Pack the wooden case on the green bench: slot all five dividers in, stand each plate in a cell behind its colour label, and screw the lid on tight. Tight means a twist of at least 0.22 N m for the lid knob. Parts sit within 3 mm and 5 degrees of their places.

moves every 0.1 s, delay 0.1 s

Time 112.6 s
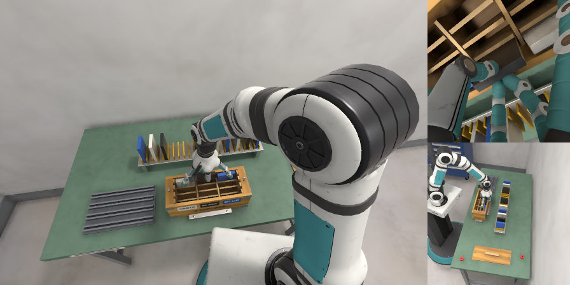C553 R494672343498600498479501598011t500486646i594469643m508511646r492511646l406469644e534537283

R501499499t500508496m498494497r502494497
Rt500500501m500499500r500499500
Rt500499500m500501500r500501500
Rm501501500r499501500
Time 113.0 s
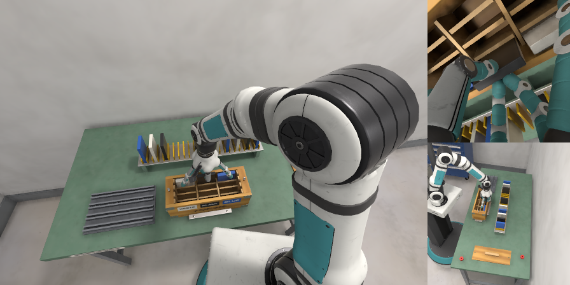C553 R494672343498600498479501598013t500484648i594469643m508511646r492512646l406469644e534537283

Rt500500498
Rt500497499i505498497m502503500r498503500l495498497
Rt500496500i511497493m503504500r497504500l490497493
Ri514496490l490497493
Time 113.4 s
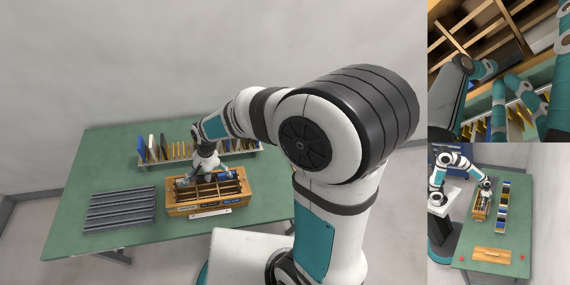C553 R494672343498600498479501598017t500483646i596469642m509513646r491513646l404469642e534537283

Rt500498501i511496491l491497493
Ri508497493l490497492
Ri507497494l491497493
Ri506498495
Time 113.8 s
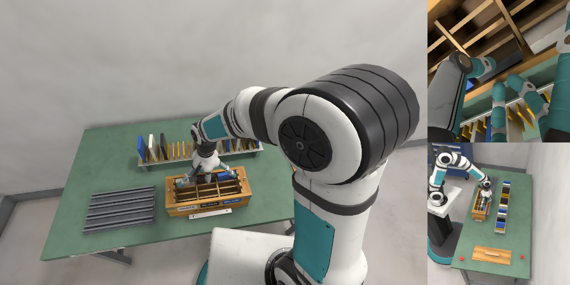C553 R494672343498600498479501598023t500481647i606465635m511516646r489516646l394465635e534537283

Rl497499497
Ri502500498
Rl498499498
R501494499i502499498l497499497
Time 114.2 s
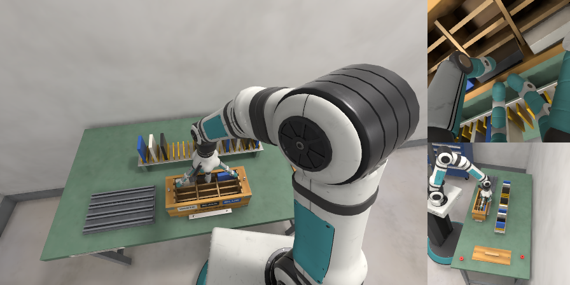C553 R494672343498600498479501598023t500480647i611464631m511516646r489516646l389464631e534537283

R501485499i503499497
R502473503501497500500
R504463510501490500500
R505466518500482500500t500498500m502502501r498502501
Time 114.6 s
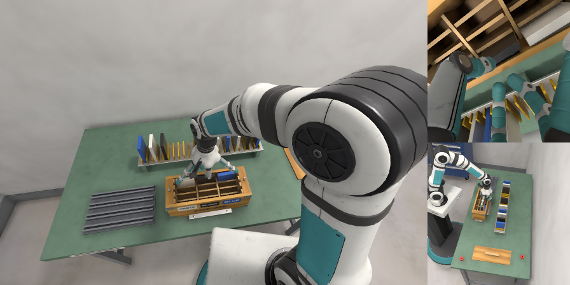C553 R494663344498600499475500597023t500480647i612464630m511516646r489516646l388464630e537535280

R506480525500476500500
R507493529501473500500m502502500
R507497529501472500500
R508498528501471499500
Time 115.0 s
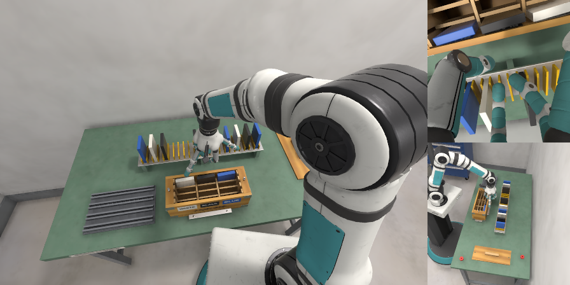C553 R497656356498600499441500581028t500478647i611464631m513518647r487518647l388464630e538535281

R508498529501471499500
R508497529501472500500
R507497528501472500500
R507497528501471500500
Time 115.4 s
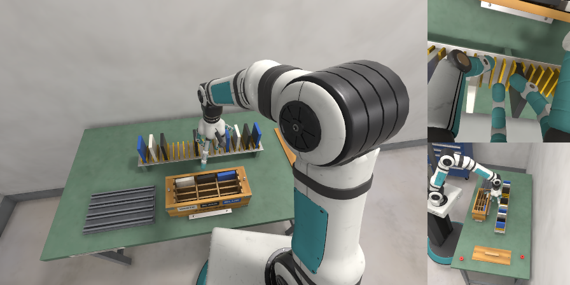C553 R499655369499600499413499549028t500478647i611464631m513518646r487518647l388464630e537539289

R508497529501471500500
R508497529501472500500
R507497528501472500500
R507498524501475500500
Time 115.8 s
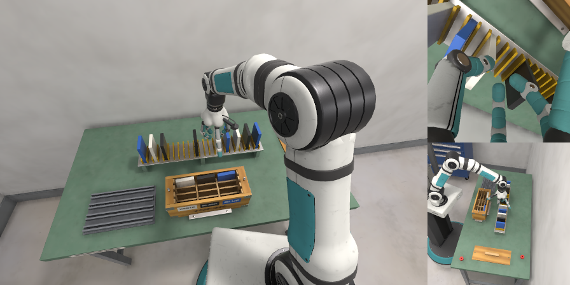C553 R502654382499600499400499507028t500478647i611464631m513518646r487518647l388464630e536543297

R505498517501482500500
R503498510501489500500
hold
hold
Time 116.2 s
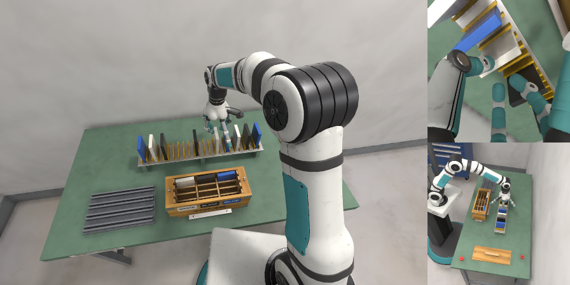C553 R504654389499600500401499483028t500478647i611464631m513518646r487518647l388464630e535546302

hold
R501506499
R501513499
R501515499
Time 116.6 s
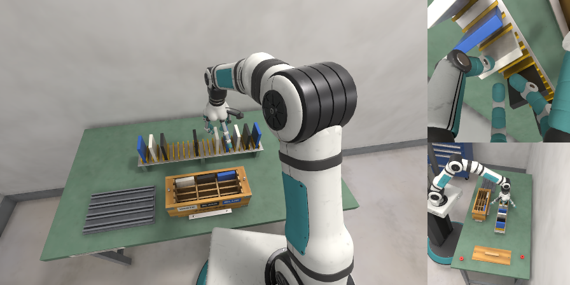C553 R504656389499600500401499483028t500478647i611464631m513518646r487518647l388464630e535547303

R501513499t500503500i501499498m499499501r502498500l499500499
R501509499t500506500m497497501r504495500
R501504498m497496500
Rt500506499i503499497m496495499r504495499
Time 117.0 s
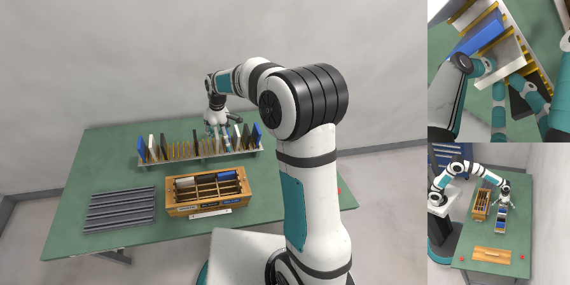C553 R504661389499600500401499483023t500482647i609464632m512517647r489515647l389464631e535548305

Rt500506499m496495499r504495499
Rt500505500m497495500r503495500
Rt500500499m499498500r500499500
Rt500506496i502500498m498496497r503495496
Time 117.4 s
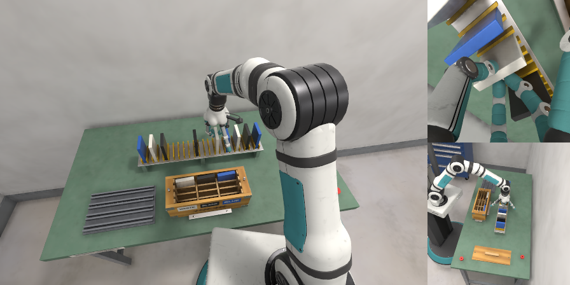C553 R504661389499600500401499483014t500486648i610464632m509513648r491512648l390464632e534548305

Rt500512493i499501501m495492494r506491493l501500501
Rt500517490i496502503m493490492r508488491l505501504
Rt500515491i495502504l507502506
R501497499i495501504m494490493l507502506
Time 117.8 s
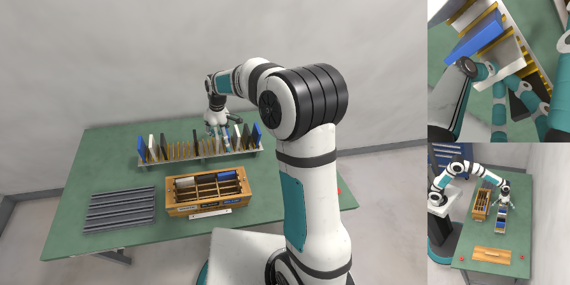C553 R504661389499600500401499483012t500487646i605466636m508512646r493512646l393465634e534548305

R501490499l506502505
R501481497500499500500i499500500
R503473486500494500500
R505470473500488500500
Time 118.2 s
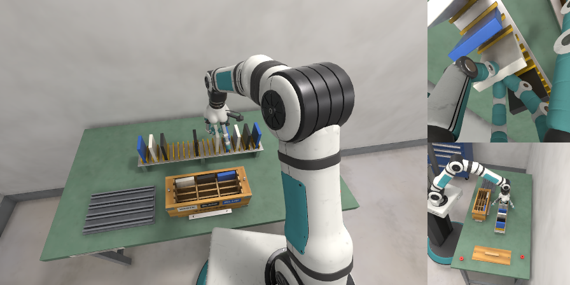C553 R504656387500600500402500481011t500487646i600467640m508512646r493512646l399467639e535547303

R505471462500483500500i495502503r506488493
R504477456500480500500i493502504m495490494
R497484454500477500500
R488490455500474499500t500515491i495502503
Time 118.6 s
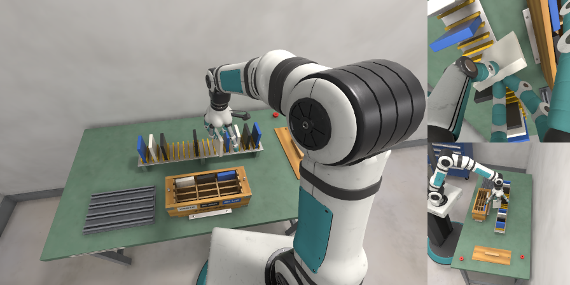C553 R506647374499600500408500460011t500487646i596469642m508512646r493512646l401467640e539538288

R481494458499473499500
R478497461499473500500
R478498461500473501500
R478498461500473500500
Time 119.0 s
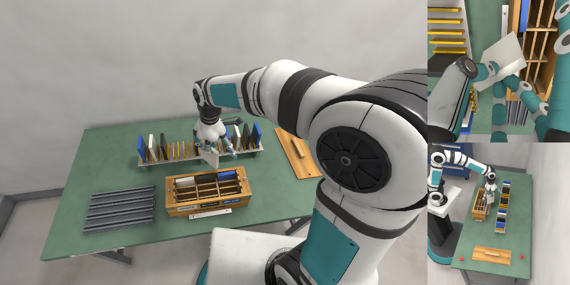C553 R497644353500600501435501424011t500487646i592470644m508512646r493512646l401467640e541533276

R477497460499473500500
R477498461499473500500
R477498461500473500500
R477498461500473501500
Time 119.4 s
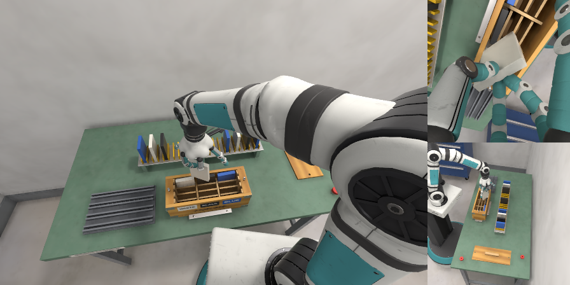C553 R487644336501600501472501404011t500487646i591470645m508512646r493512646l401467640e543532268

R478497461499473501500i499500500m496489494r505487493
R479498464499475500500
R485503474500482500500
R492507485499489501500i498500500
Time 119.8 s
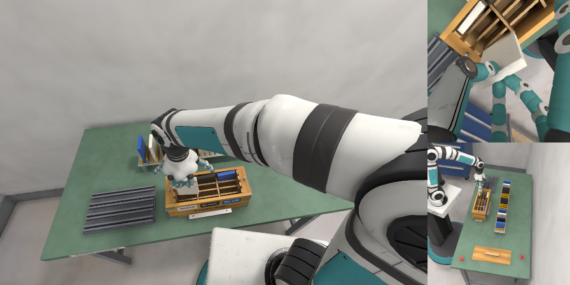C553 R477643320500600501510501401011t500487646i590471645m508512646r492511646l401467640e545531262

R497506494499495501500
hold
R501499499
hold
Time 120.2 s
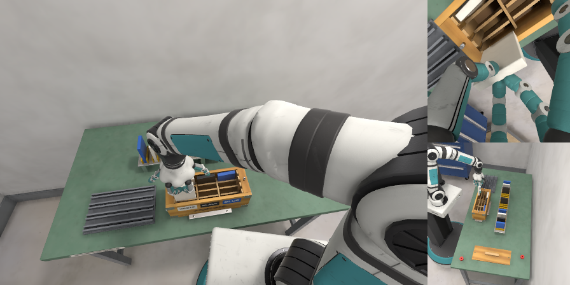C553 R476646318500600500517500401011t500487646i588471645m508512646r492511647l401467640e544531262

hold
R502500500500501501500
R502503499
R502511499500500501500
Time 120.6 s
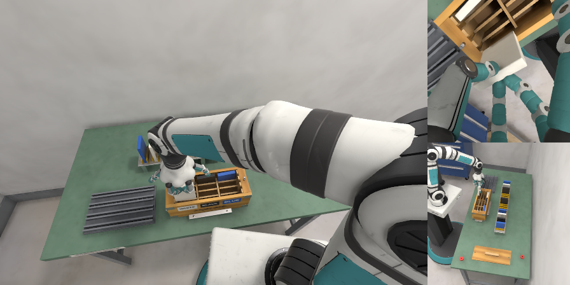C553 R476646318499600500516500401011t500487646i588471645m508512646r492511647l401467640e544531262

R501520499
R501531500
R501540500501499500500
R501541499501497501500
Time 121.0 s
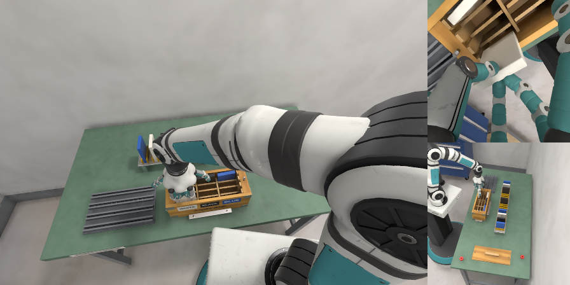C553 R476655318499600500517500401011t500487646i588471645m508512646r492511647l401467640e540532265

R500535499500495501500r504486492
R500522499
R501511499
R502503499
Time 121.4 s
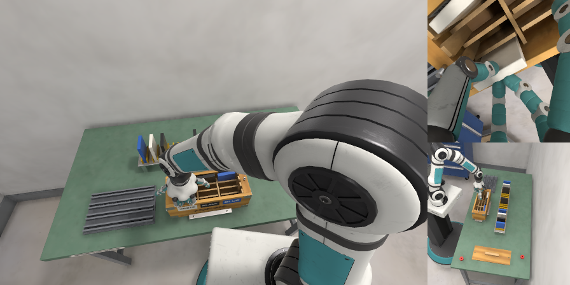C553 R476671317498600500521501402011t500487646i588471645m508512646r492511646l401467640e532534272

hold
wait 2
Rt500512493m498492496r503490494l499500500
Rt500504498m499497499r501496498
Rt500499500m500501500r500501500
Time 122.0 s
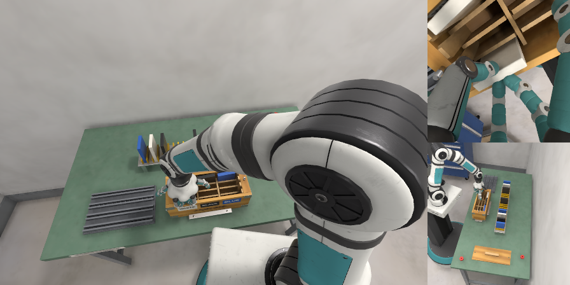C553 R476671317498600500521501402012t500487646i588471645m508512646r492511646l401467640e531535273

hold
Rm501501500r499501500l501500501
Rt500500499l500500501
R501500499t500495500i511497495m504504500r497504500l494498496
